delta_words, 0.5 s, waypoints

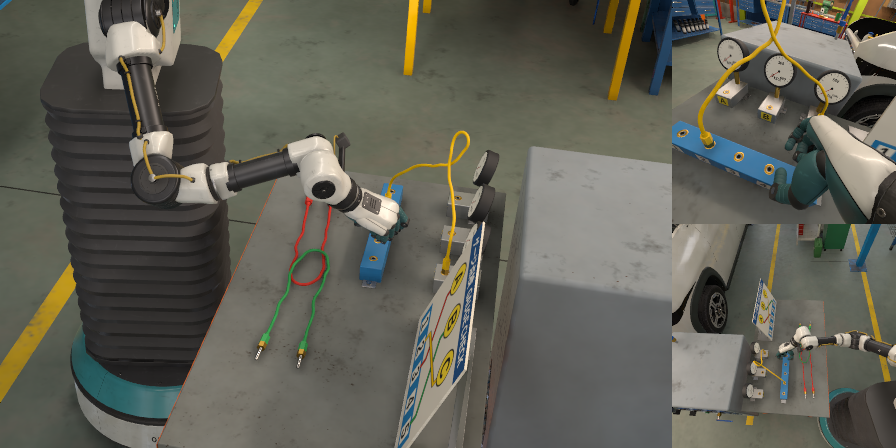R 122 1134 1493, 8 91 41, 98 0 -19, 16, tips 17 25 106, 17 68 108, 6 44 74, -10 40 66, -22 39 59. Base. Camera 1214, 2 60 80, 100 -3 0

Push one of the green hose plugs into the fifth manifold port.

R left 73 down 7 near 187 tipnear 30 ccw 1 tipleft 7 close 1t501500500m500500500r500500500l501500500 B500500500
